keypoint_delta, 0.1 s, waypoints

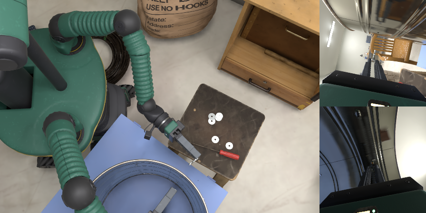R 46 1209 57, 61 0 79, 0 -100 0, 16. L 134 1211 186, 70 1 -71, 2 100 3, 13. Base. Camera 2012, 0 96 29, 100 0 0

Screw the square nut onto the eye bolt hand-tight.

R499500500501484499501516499 L477499469501489500501514501 B500500500
